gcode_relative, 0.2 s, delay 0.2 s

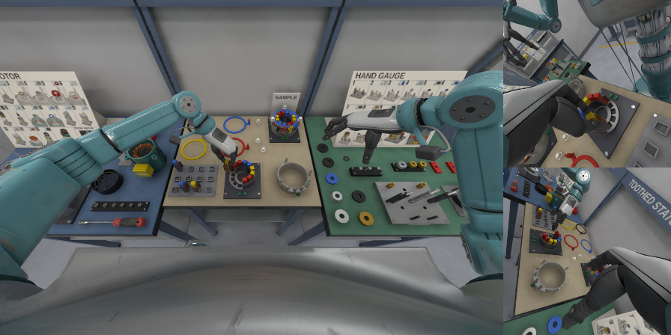R 388 -254 252, 0 0 -100, 71 71 0, 96, tips 15 -12 123, 21 106 124, 4 106 125. L 431 84 117, -1 0 -100, 35 94 0, 2, tips 15 -34 124, 16 -58 125, 6 -45 63. Base. Camera 110 0 612, 51 0 -86, 0 -100 0

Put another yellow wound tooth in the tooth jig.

T2 G91 G1 X0.4 Y0.3 Z-0.7 A-0.1 B0.0 C0.2 S0.0
